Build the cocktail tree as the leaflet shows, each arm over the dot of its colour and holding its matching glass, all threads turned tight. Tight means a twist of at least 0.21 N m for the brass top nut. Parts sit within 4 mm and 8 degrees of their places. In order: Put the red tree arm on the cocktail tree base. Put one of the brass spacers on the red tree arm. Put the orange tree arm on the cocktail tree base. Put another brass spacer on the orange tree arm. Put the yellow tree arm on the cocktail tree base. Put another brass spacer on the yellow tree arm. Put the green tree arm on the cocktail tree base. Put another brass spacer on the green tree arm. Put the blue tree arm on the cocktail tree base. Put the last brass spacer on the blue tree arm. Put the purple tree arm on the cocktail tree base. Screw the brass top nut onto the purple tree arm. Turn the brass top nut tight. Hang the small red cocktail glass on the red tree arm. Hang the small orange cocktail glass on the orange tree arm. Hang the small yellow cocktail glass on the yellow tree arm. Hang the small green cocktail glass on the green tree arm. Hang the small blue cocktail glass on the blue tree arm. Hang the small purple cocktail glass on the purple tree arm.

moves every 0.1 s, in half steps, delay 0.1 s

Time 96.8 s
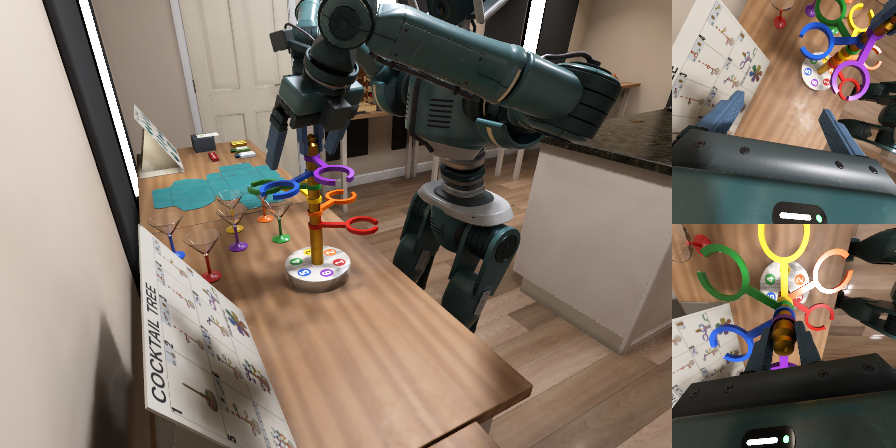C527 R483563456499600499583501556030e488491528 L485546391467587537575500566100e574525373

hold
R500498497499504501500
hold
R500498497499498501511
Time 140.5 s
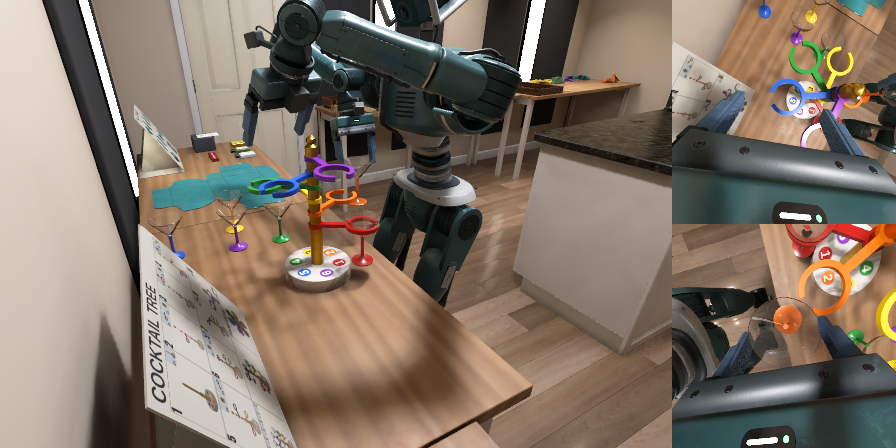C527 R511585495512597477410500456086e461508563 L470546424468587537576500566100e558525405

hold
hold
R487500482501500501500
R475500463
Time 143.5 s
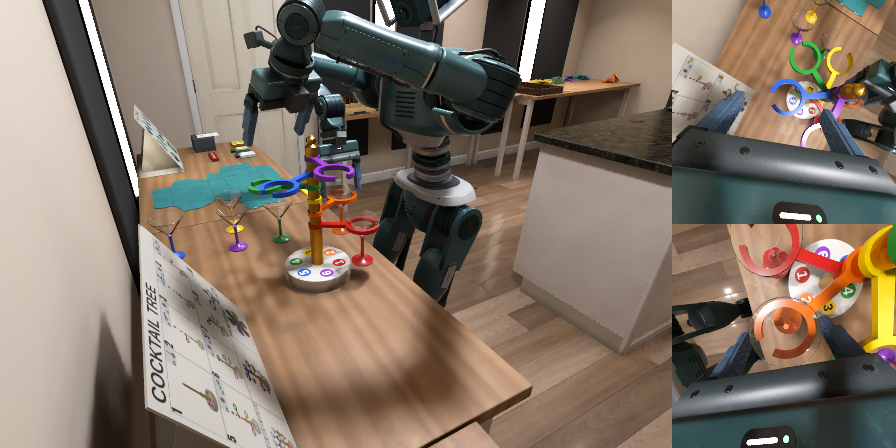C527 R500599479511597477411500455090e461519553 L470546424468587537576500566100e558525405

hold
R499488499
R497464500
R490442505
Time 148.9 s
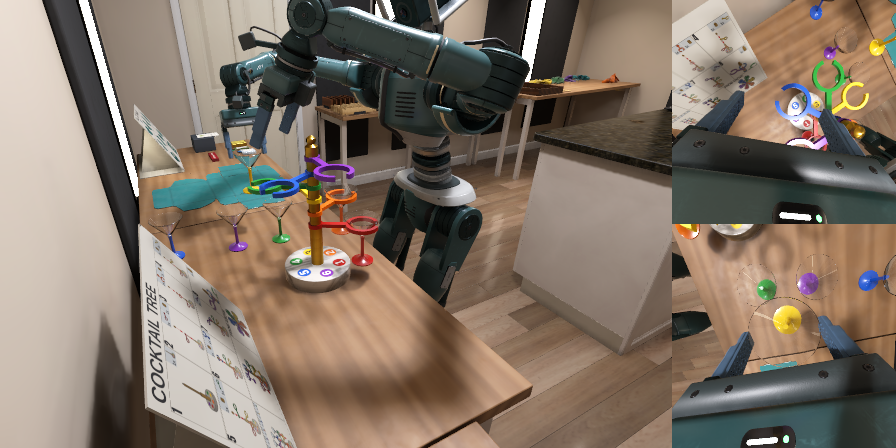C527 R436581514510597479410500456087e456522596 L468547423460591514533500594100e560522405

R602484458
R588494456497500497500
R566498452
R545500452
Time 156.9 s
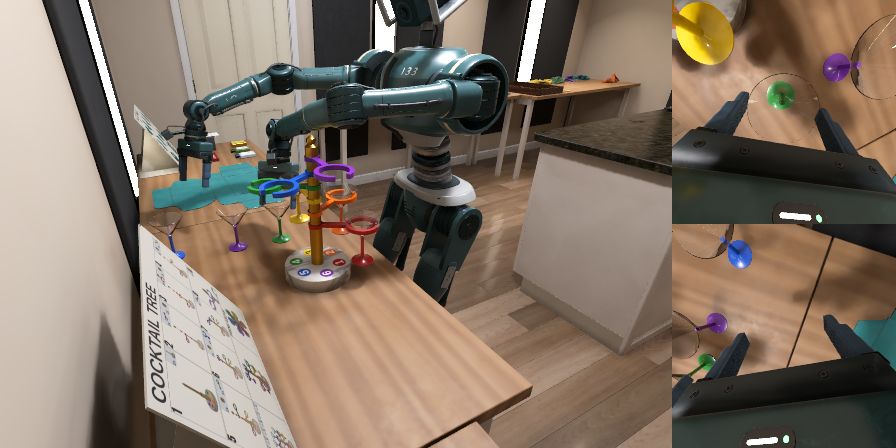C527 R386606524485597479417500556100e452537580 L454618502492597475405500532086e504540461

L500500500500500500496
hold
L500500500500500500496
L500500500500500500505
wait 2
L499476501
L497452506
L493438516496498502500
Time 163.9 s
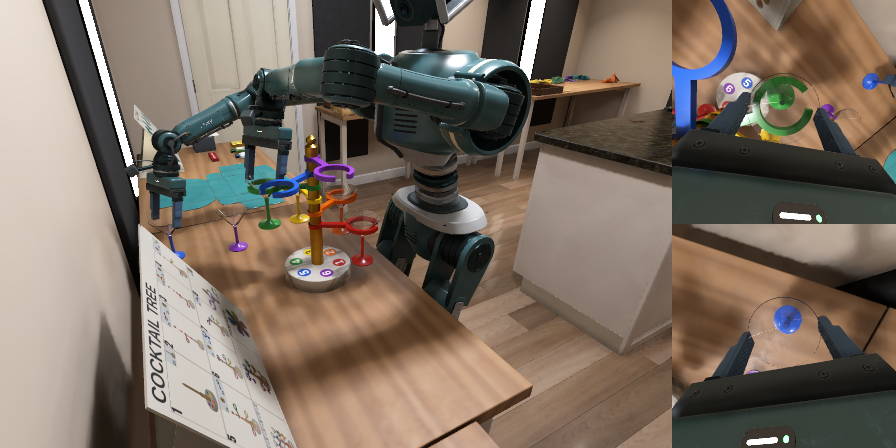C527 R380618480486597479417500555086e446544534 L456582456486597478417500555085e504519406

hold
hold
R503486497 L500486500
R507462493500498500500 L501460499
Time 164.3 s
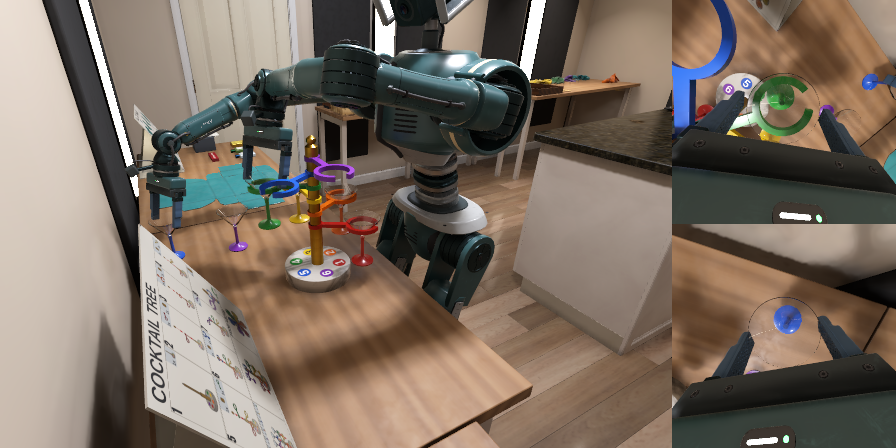C527 R380618480486597479417500555086e446544534 L456582456486596478417500555100e504519406

R521444481500496500500 L505438491
R540438463500492500500 L512430478501498499500
R560440444500488500500 L520434455
R574442429500484500500 L529446428501496499500
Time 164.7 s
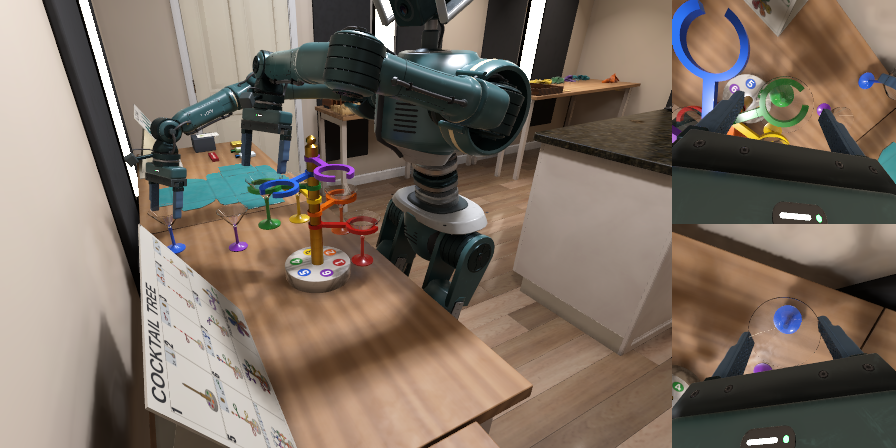C527 R384608476486597478415500553086e445537536 L457571454486597478416500555100e507514404

R581444422500484500500 L539462405
R583442419499484499500 L546482389
R583442419499482499500e507456469 L545496381
R584444422500482500500 L544504380
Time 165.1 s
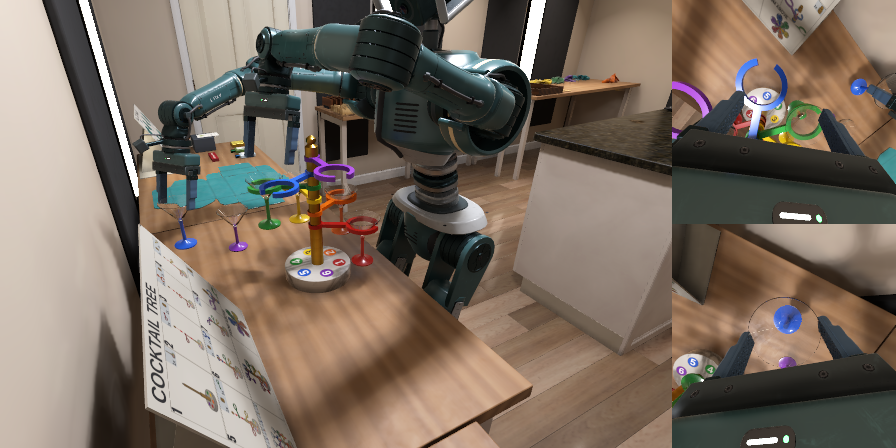C527 R398598462488597477410499544086e446528534 L463562439487597479415500553100e518511388

R582444423501484499500 L545508381500502500500
R584444422501484499500 L545510381
R582444421500482500500 L545510381
R582444421500482500500 L545508381497500500500e594522449
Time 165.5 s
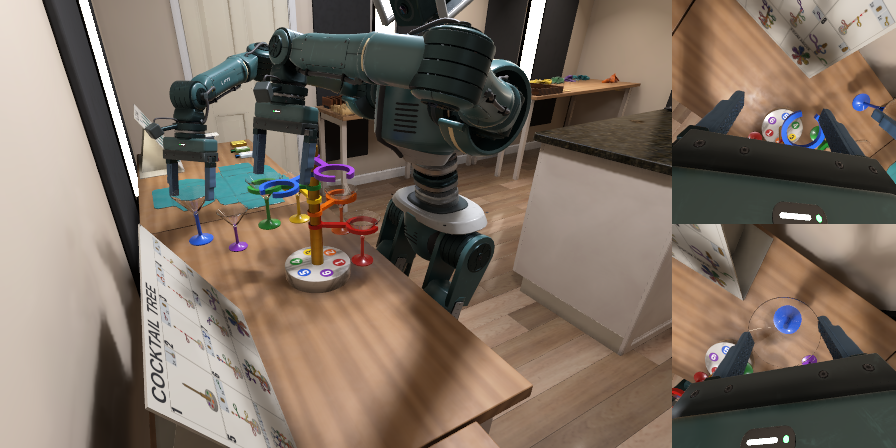C527 R418584443492597476405500531086e449520525 L474564410486597479416499554100e537515371

R584444422499484499500 L545508381e596518458
R584444422499484499500 L545508381
R582444423500484500500 L545508381
R581444422500484500500 L545508381
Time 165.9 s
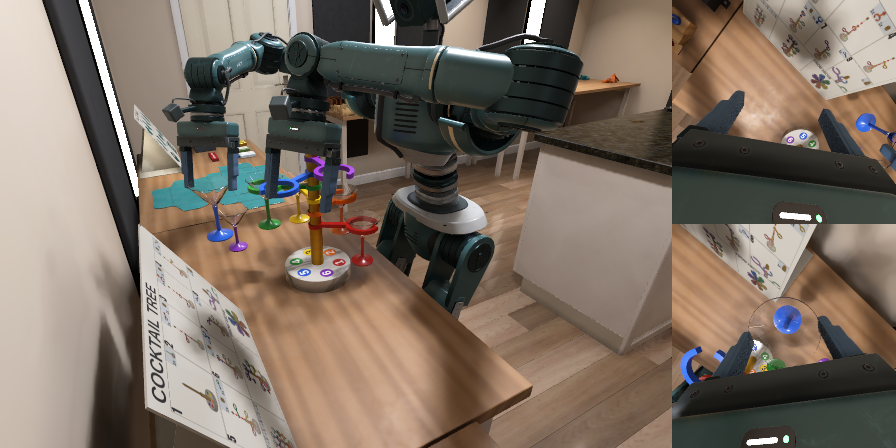C527 R435572427495597475402500519086e453514513 L484565385486597479416500554100e558520361

R577450435500484500500 L545506381499502499500
R568460459500488500500 L545506384
R555474491500492500500 L540504398
R546484518499496499500 L530504421
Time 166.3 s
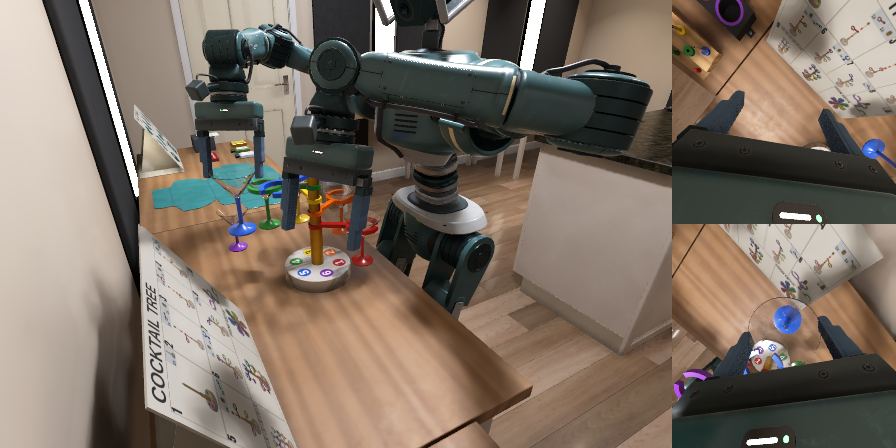C527 R451562413498597475400500508086e461510501 L494567360486597479417500555100e574527358

R531494526499498499500 L518502451
R513498515 L508500480
hold
R500500500
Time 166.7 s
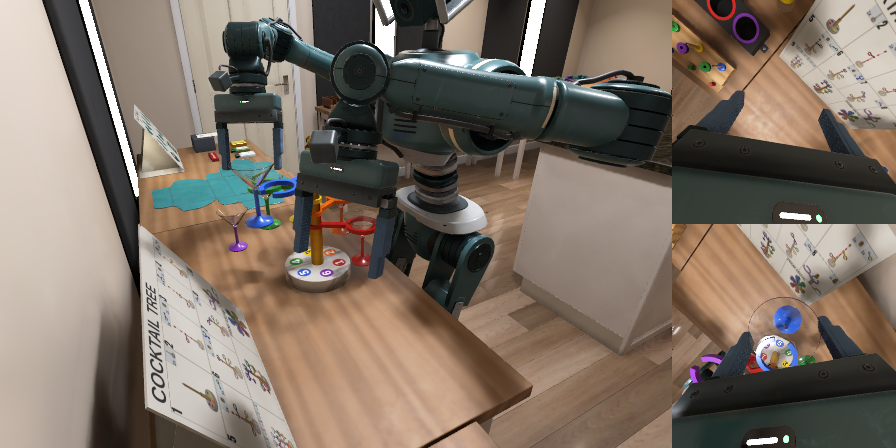C527 R458560417499597474400500506086e460507505 L498567348486597478417500555100e580529358

hold
hold
hold
L499500501
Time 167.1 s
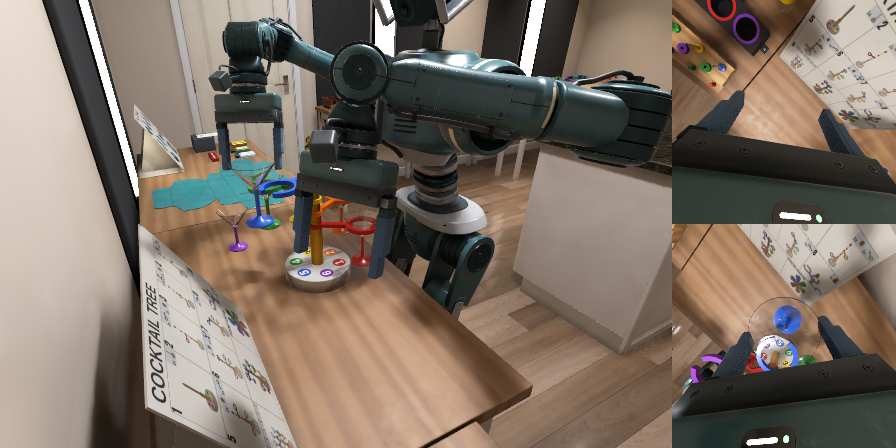C527 R458560416499597474400500506086e460507505 L498567348486597478417500555100e580529358

hold
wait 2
R509500519500500503500
R518500536e496478534
R526500546
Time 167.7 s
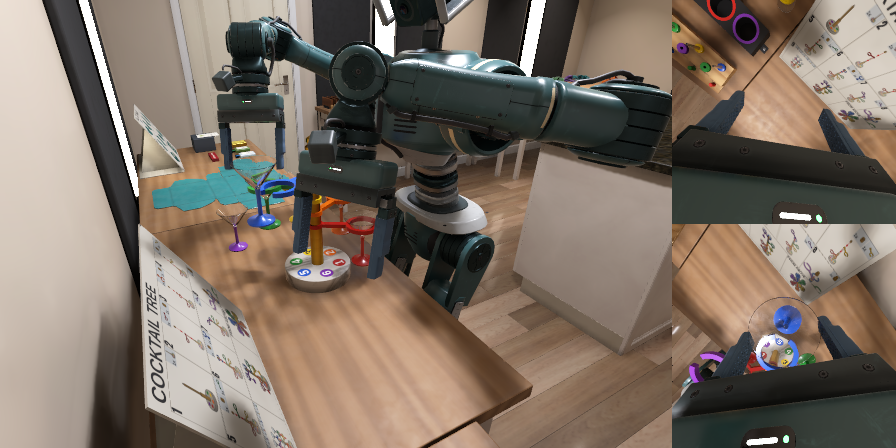C527 R460560419498597474400499506086e460506507 L498568348486597478417500555100e579529358

R529500546
R530504544
R527510539
R518526528
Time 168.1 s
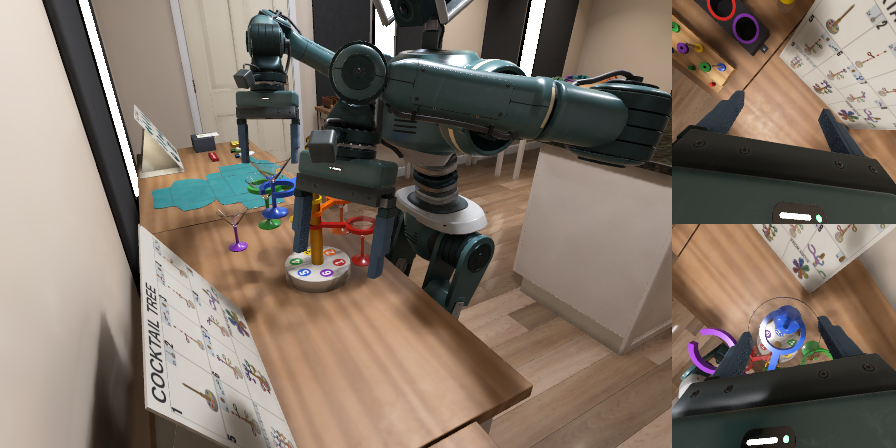C527 R466561428497597474400499506086e458502516 L498567348486597478417500555100e579529358

R509540514
R502544504 L500500500
R500540500
R500524500
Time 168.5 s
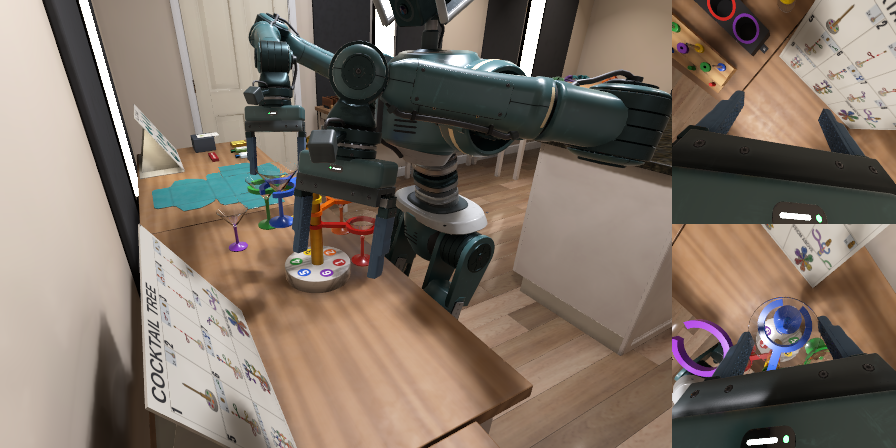C527 R467569431498597474400499506086e456504518 L498567348486597478417500555100e579529358

hold
hold
hold
R501504499
R501510499501500501500
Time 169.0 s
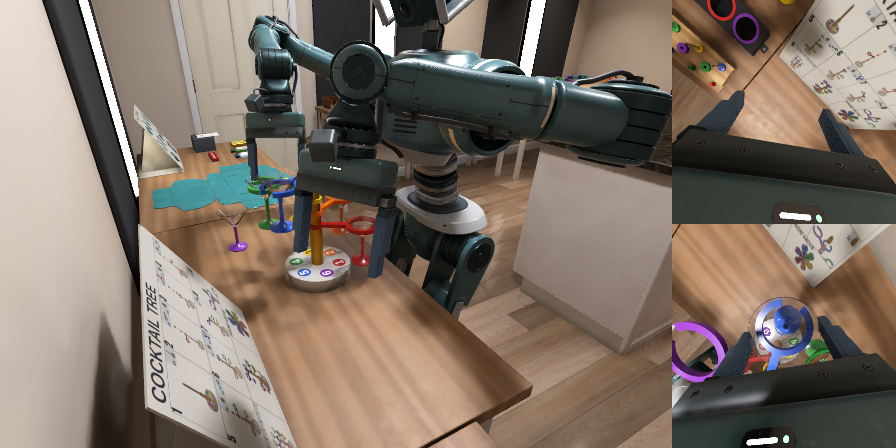C527 R467571431498597474400499506086e456505518 L498567348486597478417500555100e579529358

R501512499
R501510499
hold
hold
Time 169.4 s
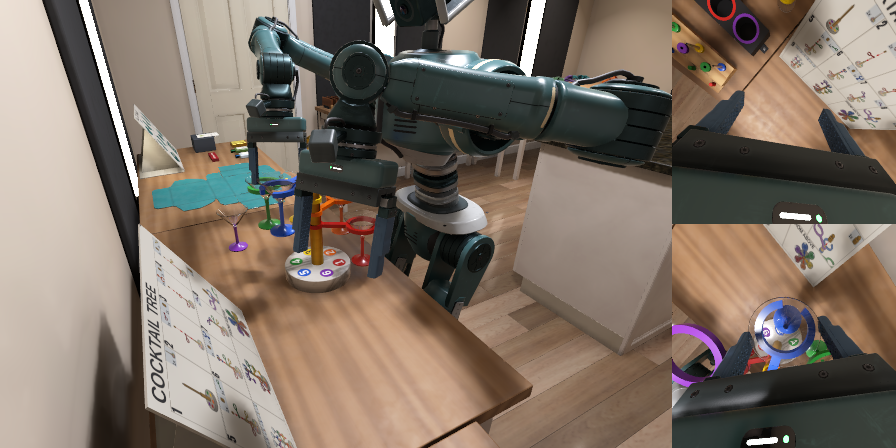C527 R468573431497597475400499506086e456506517 L498567348486597478417500555100e579529358

hold
R501502499500500500514
hold
R500502500
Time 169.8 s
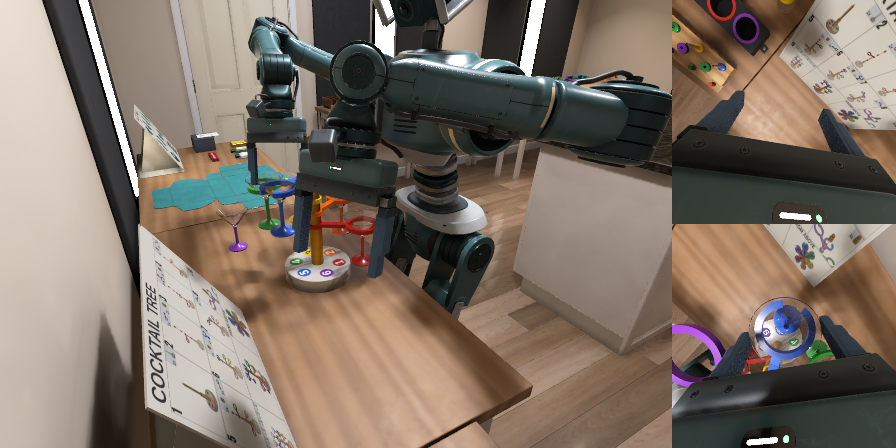C527 R468573431497597475400499506095e456506517 L498567348486597478417500555100e579529358

hold
R499496501
R497476503
R496454507
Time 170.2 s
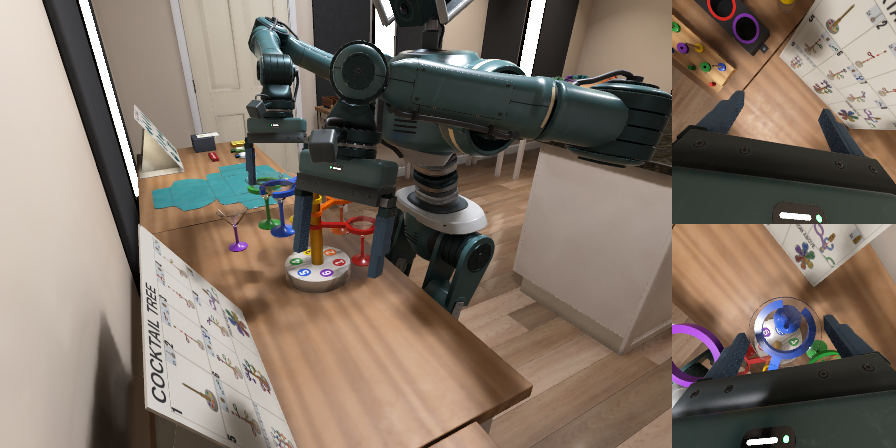C527 R468573431497597475400499506100e456506517 L498567348486597478417500555100e579529358

R489448517
R480458530500498500500
R465478549e492494555
R452500570500498500500e487504573 Le503492500
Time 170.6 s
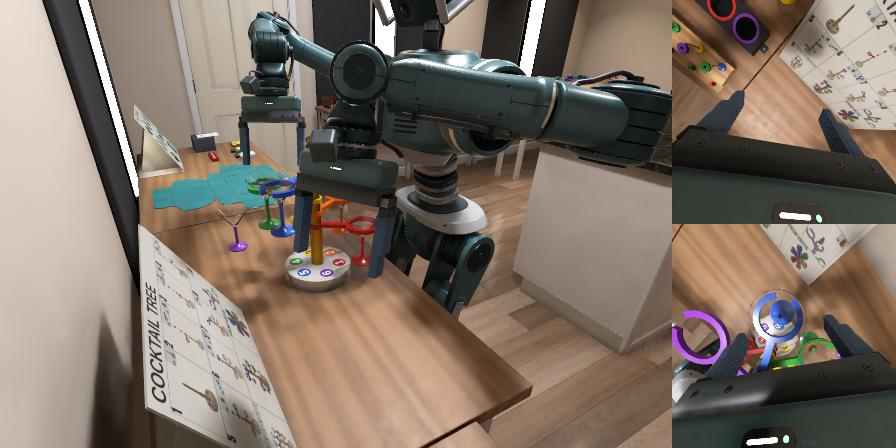C527 R465563436497597474400499505100e456503522 L498567348486597478417500555100e579529358

R439510586501498499500e483516588
R434514594501496499500e485524595
R431518597500496500500e491528598
R433520596500496500500e498530593
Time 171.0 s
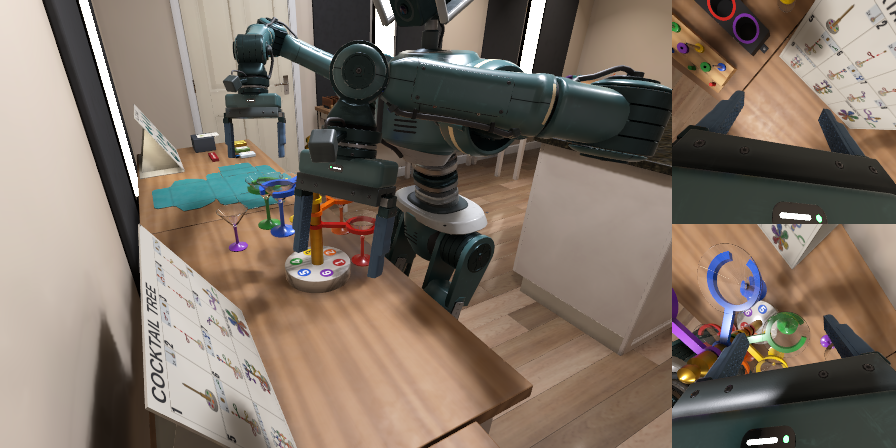C527 R452565454499597474400499503100e453506540 L498567348486597478417500555100e580528358

R435528596
R437538591501498499500
R438554581
R443572570
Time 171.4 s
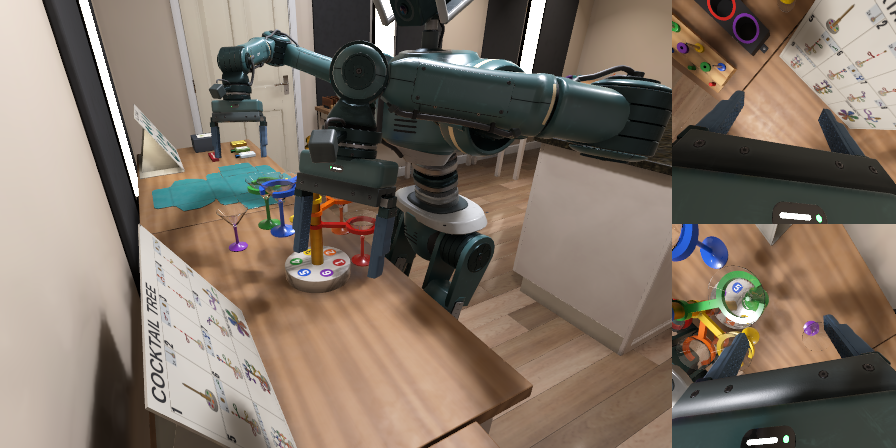C527 R438572474500597474400500501100e453513559 L498567348486597478417500555100e580528358

R450588557500504500500
R455598548500506500500e501540525
R458600543e501536520
R462596538499504501500e499536513
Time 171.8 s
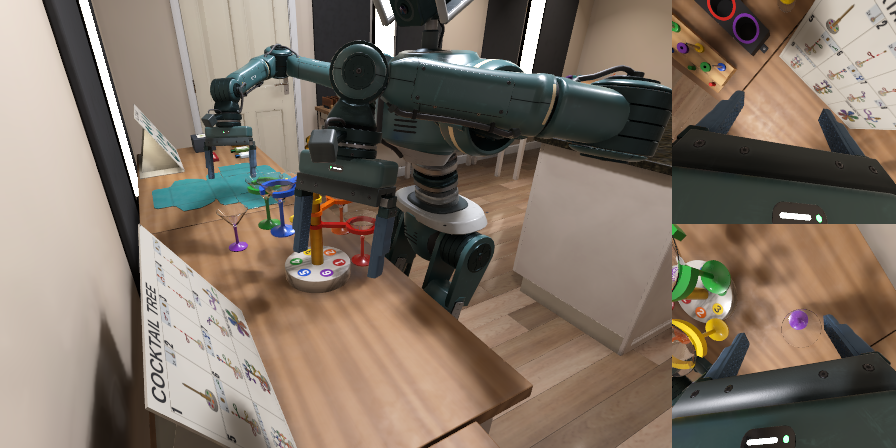C527 R428591486500597474400501504100e453523568 L498567348486597478417500555100e580528358

R473580529499504501500
R481558520501504501500
R489528509
R496508502
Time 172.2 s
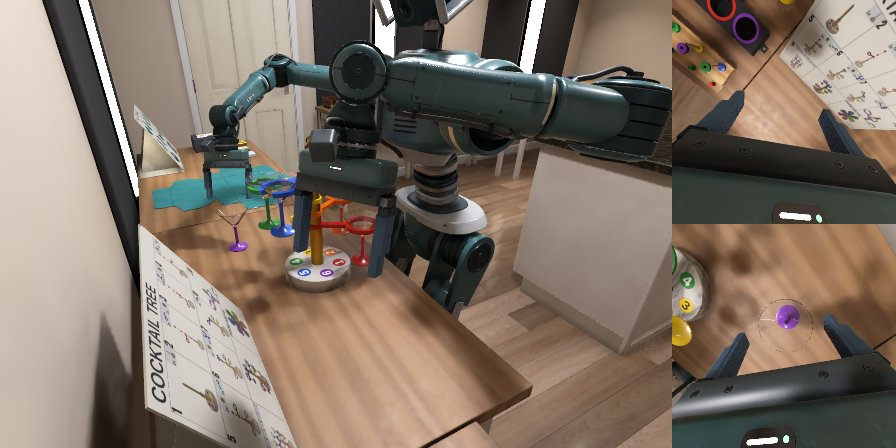C527 R422606492499597475400500506100e453530570 L498567348486597478417500555100e580528358

R500500500
hold
R501502501
R503516500
R506534500
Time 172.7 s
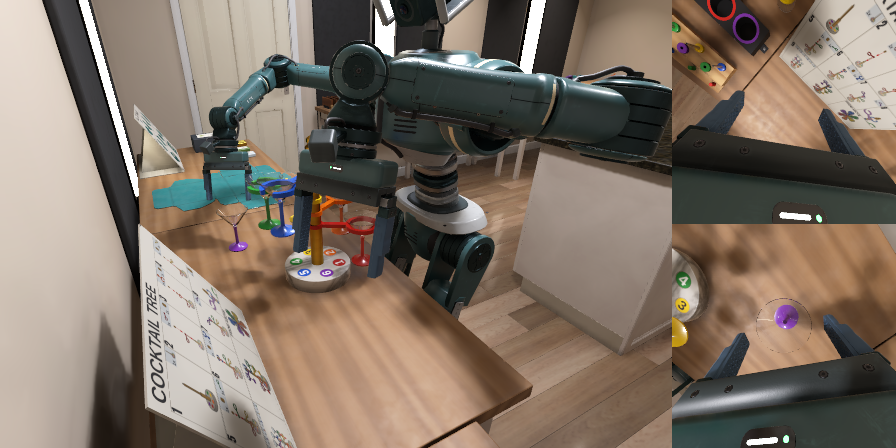C527 R422607492498597475400500506100e453530570 L498567348486597478417500555100e580528358

R503542500
R503540500499500499496
R500532500
R500524500
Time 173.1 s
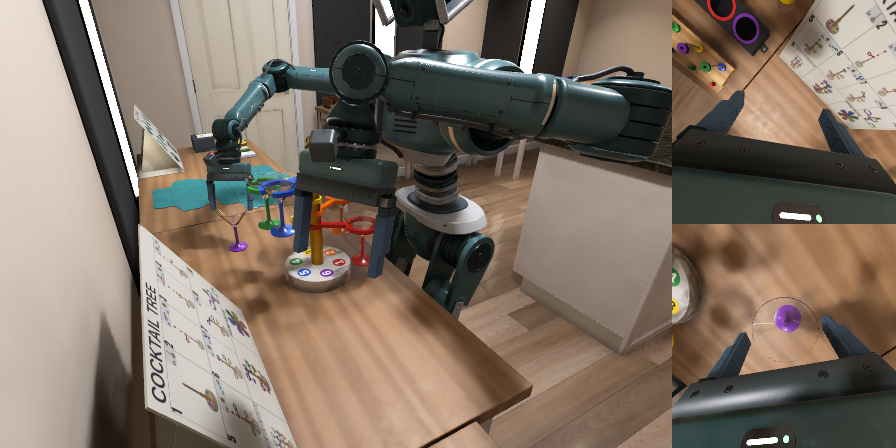C527 R423616492499597474400501506096e452533569 L498567348486597478417500555100e580528358

R500512500
hold
R500500500
R500500500500500500496
hold
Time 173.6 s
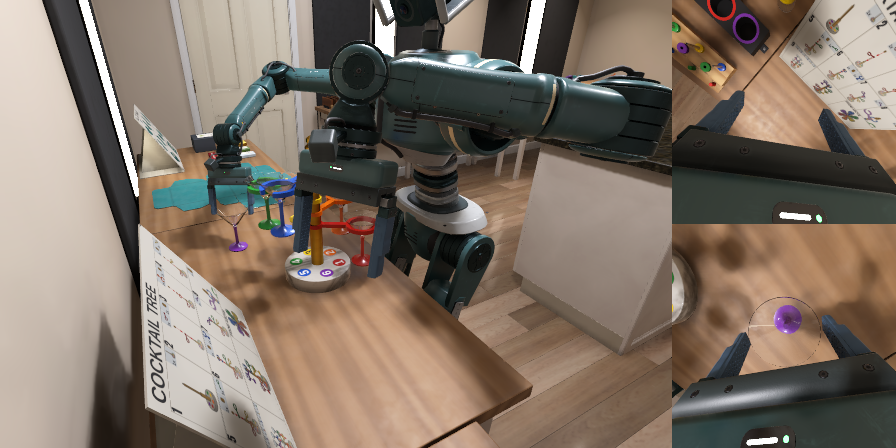C527 R423618492499597474400500506096e452535568 L498567348486597478417500555100e580528358

R500500500500500500496
R500500500500500500496
hold
R500500500500500500496
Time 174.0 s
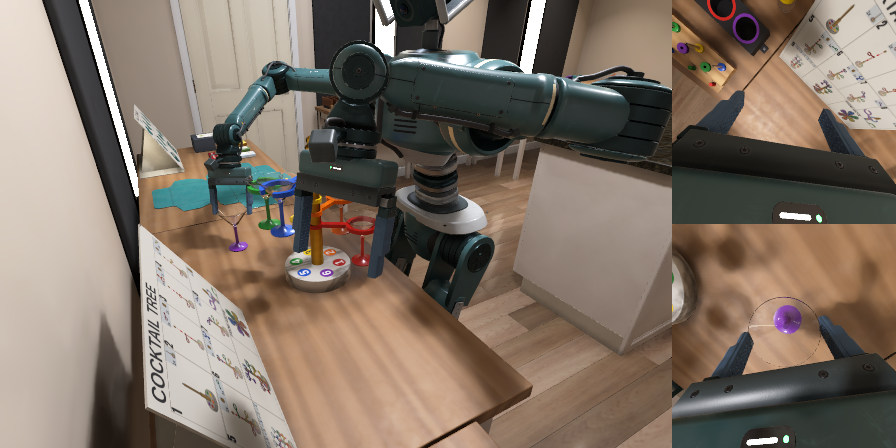C527 R423618492499597474400500506088e452535568 L498567348486597478417500555100e580528358

hold
R500500500500500500496
R500500500500500500505
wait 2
R501476496
R501452490500498500500
R502432477499496501500
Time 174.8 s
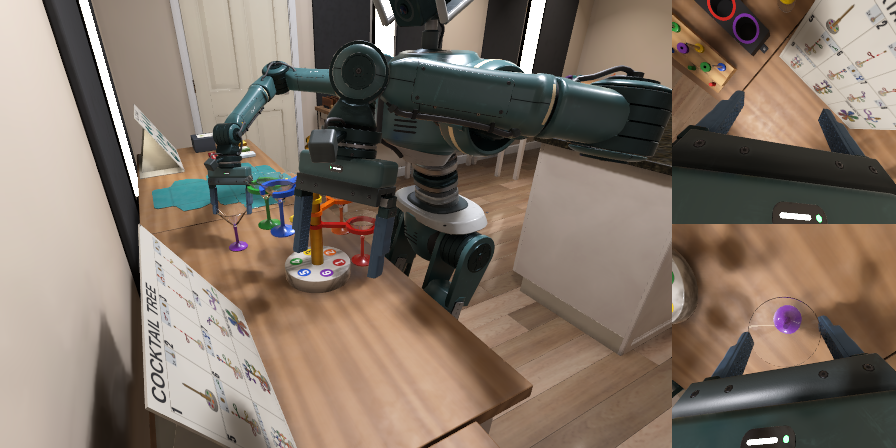C527 R423616492499597474400501506087e452534568 L498567348486597478417500555100e580528358

R504426466499492501500
R505416450500488500500e492462468
R508408436500484500500e488458454
R510402427497484500500e490458449
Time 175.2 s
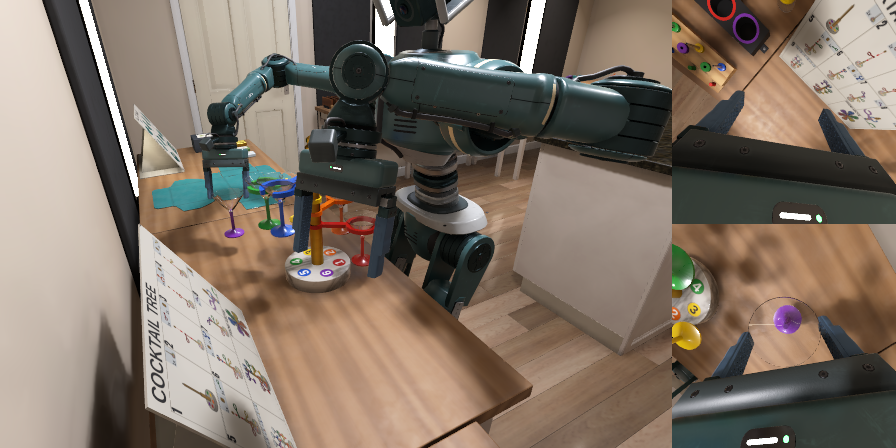C527 R424601485500597474400500500087e451528565 L498567348486597478417500555100e580528358

R513402425497484500500
R514402426497482500500
R516404424497482500500
R520406423497484500500
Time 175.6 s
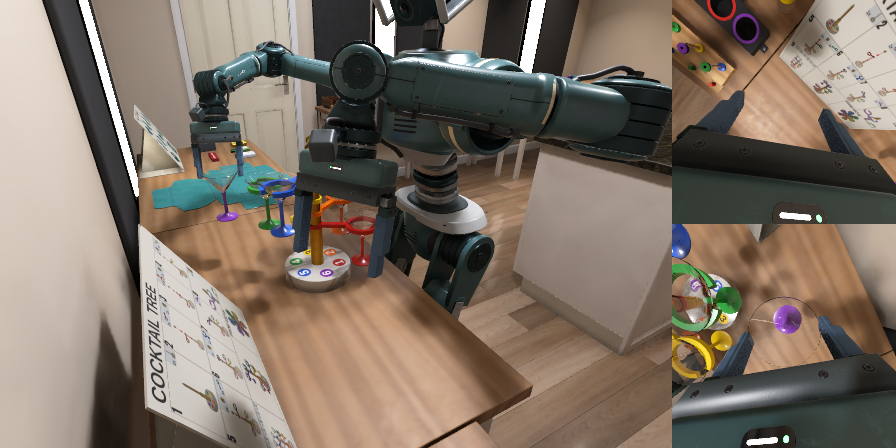C527 R426580469503596473401500488087e449520554 L498567348486597478417500555100e580528358

R524410421497484500500
R527410421497482500500
R531412422496482499500
R538416421496482499500e518464422
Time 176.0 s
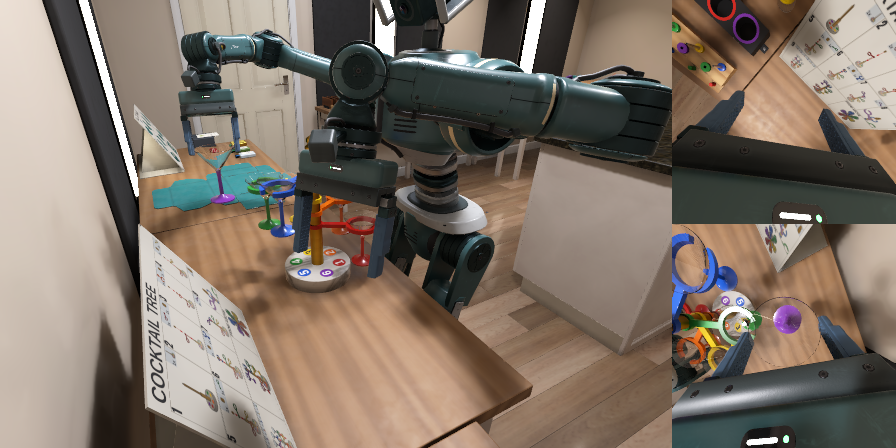C527 R431560452507596472403500476087e450513539 L498567348486597478417500555100e580528358

R545420419496482499500e524464418
R554424419496480499500e527470416
R561430420496480499500e531474420
R572444422496478499500
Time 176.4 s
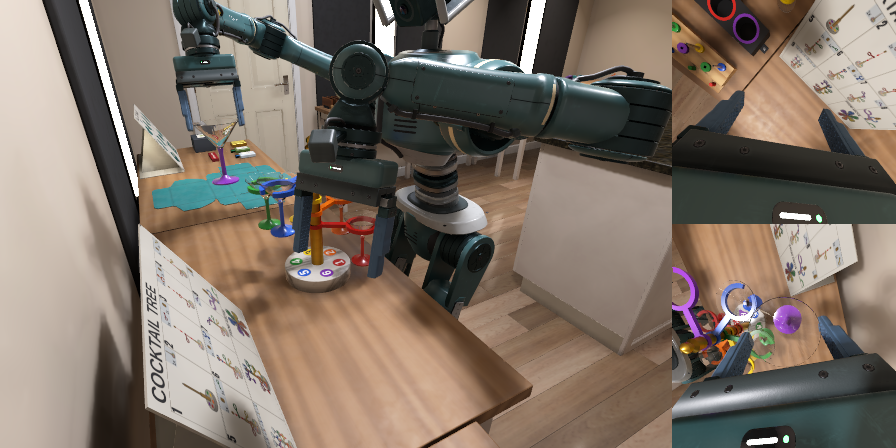C527 R440543435512595470407500462087e455506521 L498567348486597478417500555100e580528358

R585460426496476499500
R597480431497474497500
R602494437497474497500
R607512444499474499500
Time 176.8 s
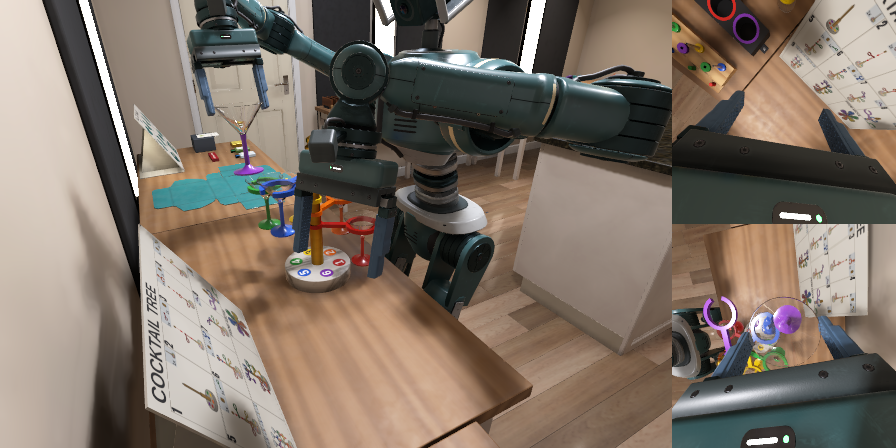C527 R458534419519594471415500447087e462503506 L498567348486597478417500555100e580528358

R609524454500474500500
R612536465501474501500
R611542472503476503500
R610546482506476505500e530500465
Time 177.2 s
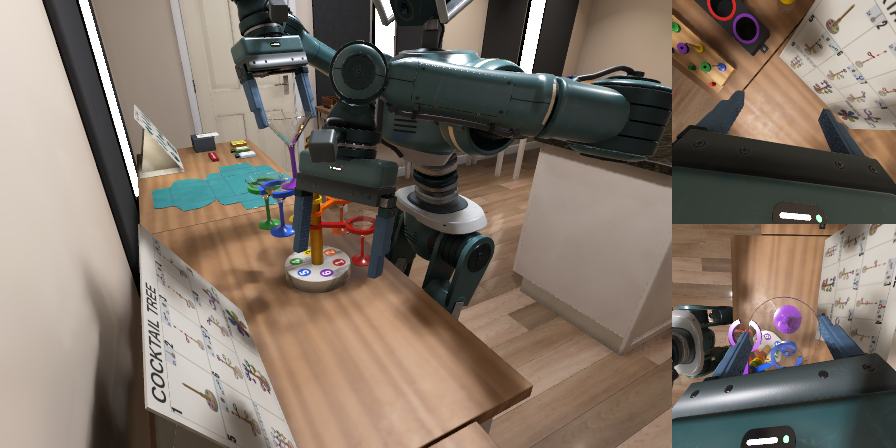C527 R481538409524594475427500431087e468504495 L498567348486597478417500555100e580528358

R604546491506476508500
R587542507504478507500
R562534522504482504500
R528520534503490503500
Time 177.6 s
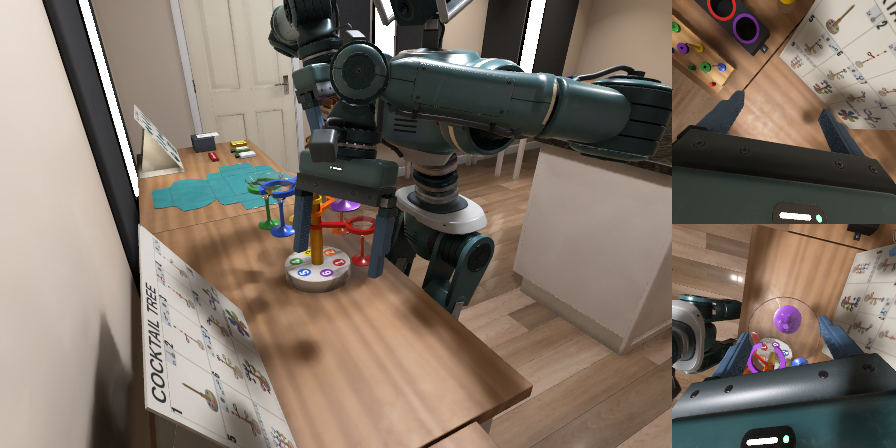C527 R502548407522596483440500420087e474504489 L498567348486597478417500555100e580528358

R504510539503494503500
R494502527
hold
hold
